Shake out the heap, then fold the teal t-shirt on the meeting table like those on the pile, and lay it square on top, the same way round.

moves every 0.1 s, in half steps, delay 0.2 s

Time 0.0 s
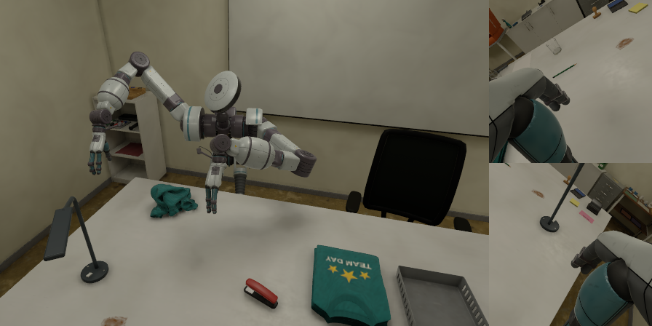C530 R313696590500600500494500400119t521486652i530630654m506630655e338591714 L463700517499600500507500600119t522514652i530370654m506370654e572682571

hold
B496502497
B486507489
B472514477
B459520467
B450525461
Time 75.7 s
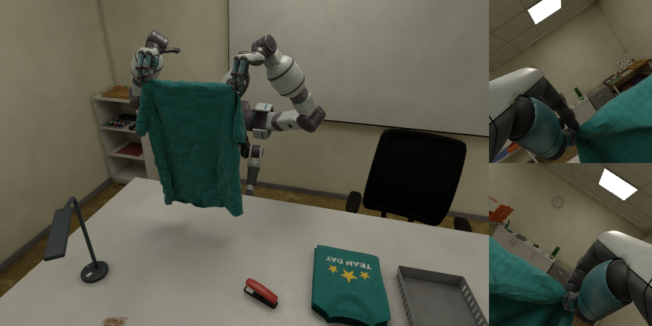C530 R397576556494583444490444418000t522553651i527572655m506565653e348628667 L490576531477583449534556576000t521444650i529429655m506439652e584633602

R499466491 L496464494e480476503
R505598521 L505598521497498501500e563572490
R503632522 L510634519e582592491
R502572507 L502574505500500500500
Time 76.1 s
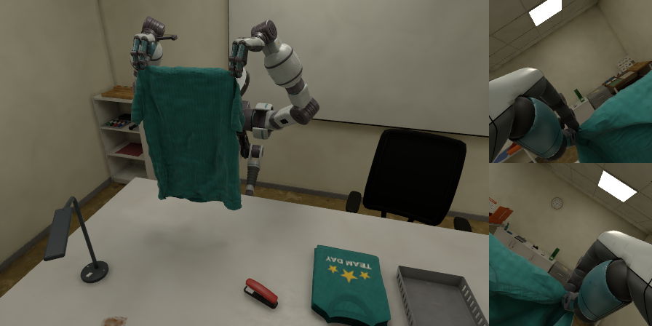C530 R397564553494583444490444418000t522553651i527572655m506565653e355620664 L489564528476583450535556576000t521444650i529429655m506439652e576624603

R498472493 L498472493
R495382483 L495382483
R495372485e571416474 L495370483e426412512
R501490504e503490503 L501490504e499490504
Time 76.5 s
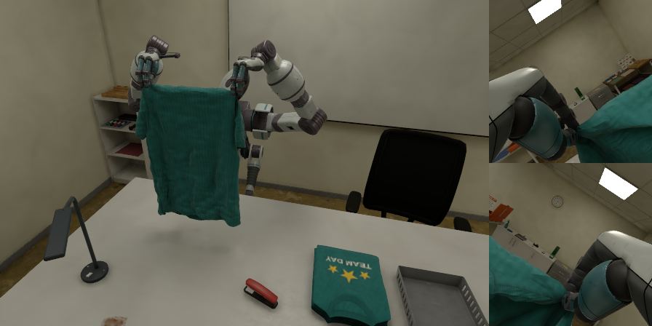C530 R397575554494583444490444418000t522553651i527572655m506565653e352625665 L489575528477583449534556575000t521444650i529429655m506439652e580629602

R505614521e434572530 L508614520e573578492
R502628513 L508630513e574588490
R501562503 L501564503e533540497
Le508506501
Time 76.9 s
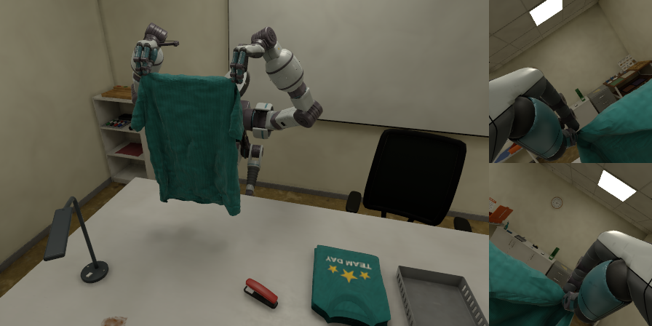C530 R397573556494582444490443418000t522553651i527572655m506565653e350627666 L490573530477582448534557575000t521444650i529429655m506439652e582631602

hold
hold
hold
R498506493
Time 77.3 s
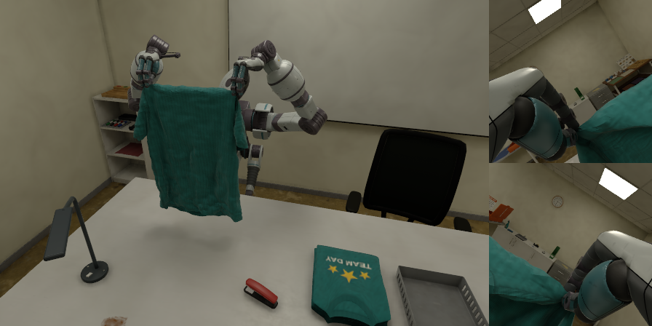C530 R397581556494582444490443418000t522553651i527572655m506565653e346631668 L490581531477582448534557575000t521444650i529429655m506439652e586636602

hold
hold
R501498503 L501498503
hold
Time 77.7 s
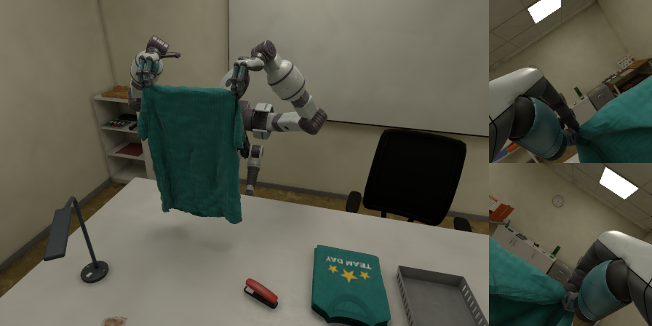C530 R397581556494583444490444418000t522553651i527572655m506565653e346631668 L490582530477583449534556575000t521444650i529429655m506439652e586636602

hold
R499502497
hold
hold
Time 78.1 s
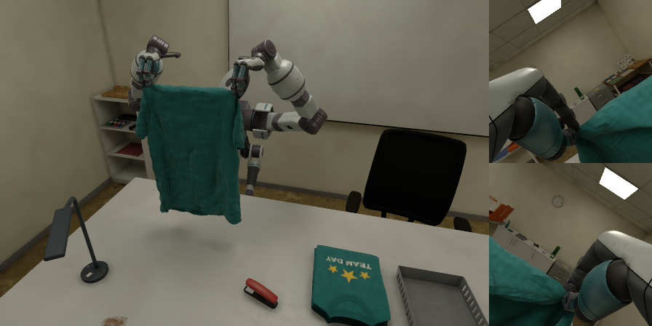C530 R397581556494583444490444418000t522553651i527572655m506565653e346631668 L490581530477583449534556575000t521444650i529429655m506439652e586636602

hold
hold
hold
hold
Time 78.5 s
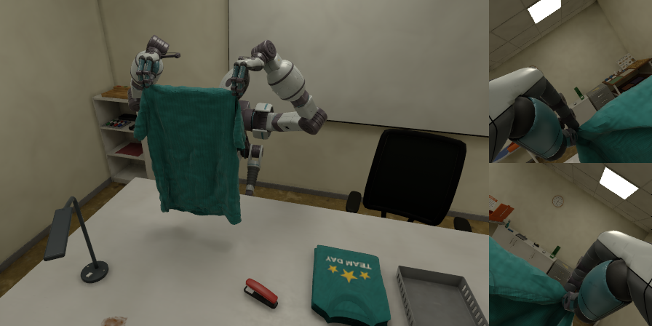C530 R397581556494583444490444418000t522553651i527572655m506565653e346631668 L490581530477583449534556575000t521444650i529429655m506439652e586636602

hold
hold
hold
hold
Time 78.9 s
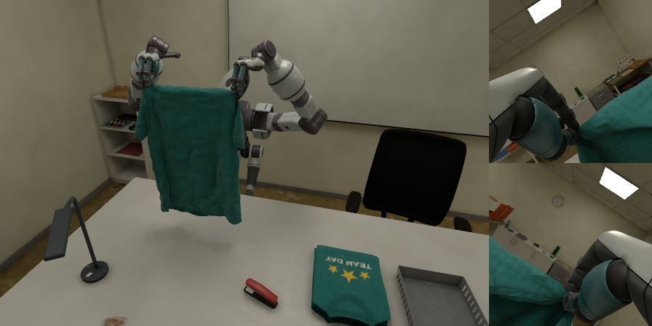C530 R397581556494583444490444418000t522553651i527572655m506565653e346631668 L490582530477583449534556575000t521444650i529429655m506439652e586636602

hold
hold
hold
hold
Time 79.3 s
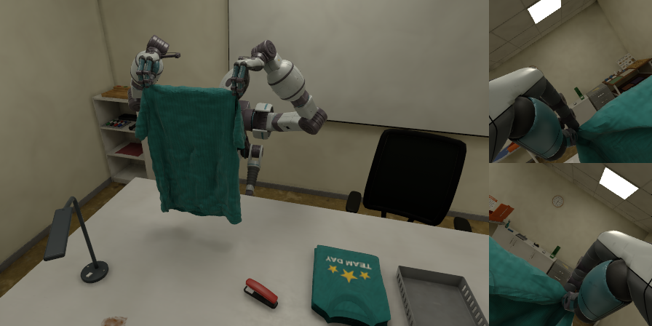C530 R397581556494583444490444418000t522553651i527572655m506565653e346631668 L490581530477583449534556575000t521444650i529429655m506439652e586636602

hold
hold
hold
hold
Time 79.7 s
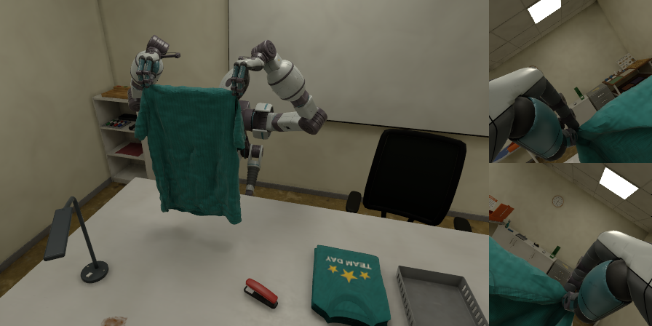C530 R397581556494583444490444418000t522553651i527572655m506565653e346631668 L490581530477583449534556575000t521444650i529429655m506439652e586636602

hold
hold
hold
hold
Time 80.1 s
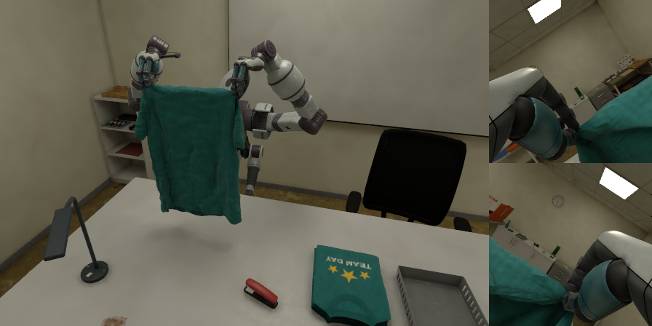C530 R397581556494583444490444418000t522553651i527572655m506565653e346631668 L490581530477583449534556575000t521444650i529429655m506439652e586636602

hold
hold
R497500484 L500500483
R492500463497500501500 L496500463497500501500
R489504437495500502500 L491504435495500502500
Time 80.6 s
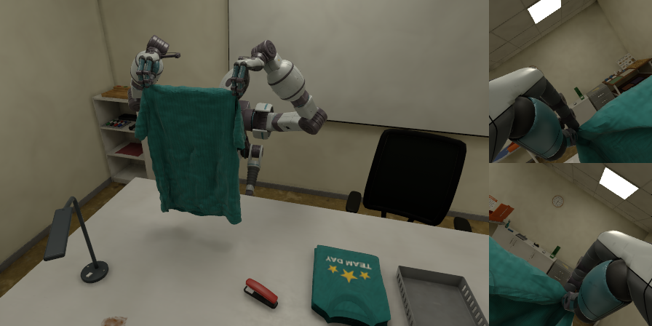C530 R397581556494583444490444418000t522553651i527572655m506565653e346631668 L490581530477583449534556575000t521444650i529429655m506439652e586636602

R484508420493500502500 L489506418492500504500
R482508413491500501500e522508468 L487510411492500504500e476508485
R481508415491500501500e521508469 L486508414492500504500
R480506419491500501500e521512469 L484506418492500504500
